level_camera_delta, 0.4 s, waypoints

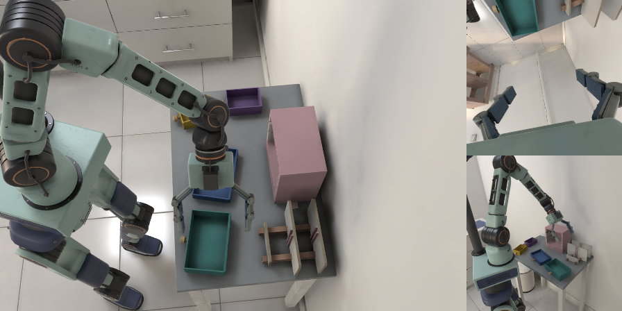R -53 984 298, 2 76 -65, 100 -1 3, 138. Base. Camera 2073, -1 90 44, 100 1 0

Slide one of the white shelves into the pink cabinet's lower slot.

R508497499496493502500 B500500500
